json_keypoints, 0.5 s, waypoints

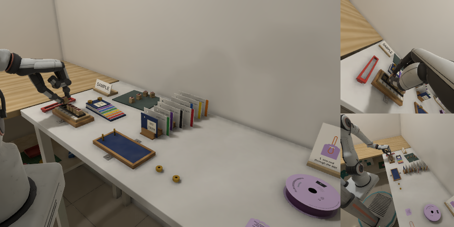R 576 -37 78, 8 -39 -92, 68 -65 34, 0, tips 31 49 176, 30 82 180, 8 57 91, -14 53 84, -30 53 77. Base. Camera -332 -272 444, 88 -17 -44, -17 -98 4
{"arm": {"points": [566.0, 9.6, 188.2, 569.2, -30.9, 74.9, 582.9, -43.9, 81.7], "thumb": [31.3, 48.9, 176.4], "index": [30.3, 82.2, 179.7], "middle": [7.6, 57.4, 90.8], "ring": [-13.7, 53.3, 83.6], "little": [-30.2, 53.4, 77.2]}, "base": [0.0, 0.0, 0.000]}

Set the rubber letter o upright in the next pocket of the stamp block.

{"arm": {"points": [566.7, 9.5, 182.9, 569.2, -30.7, 69.4, 583.0, -43.9, 76.1], "thumb": [31.7, 53.1, 175.3], "index": [30.0, 77.4, 178.4], "middle": [7.7, 57.5, 90.7], "ring": [-14.1, 53.3, 83.0], "little": [-29.4, 53.4, 77.5]}}
